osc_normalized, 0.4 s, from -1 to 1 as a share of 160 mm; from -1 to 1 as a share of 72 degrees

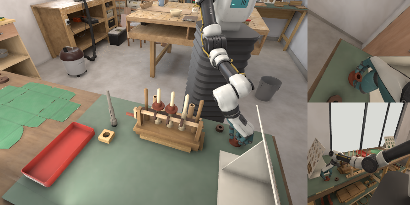R 597 -73 39, 0 0 -100, 56 83 0, 20, tips 15 30 124, 24 64 125, 6 65 125, -10 40 61, -21 40 55. Base. Camera 1037 -431 607, -76 0 -65, -1 100 1

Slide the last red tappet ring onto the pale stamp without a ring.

[-0.002, -0.002, 0.095, 0.000, 0.000, 0.000, 0.90, -0.002, -0.028, 0.013, 0.005, 0.019, 0.003, 0.000, 0.011, 0.007, 0.001, 0.000, -0.014, 0.001, 0.003, -0.008, 0.000, 0.000, 0.000]
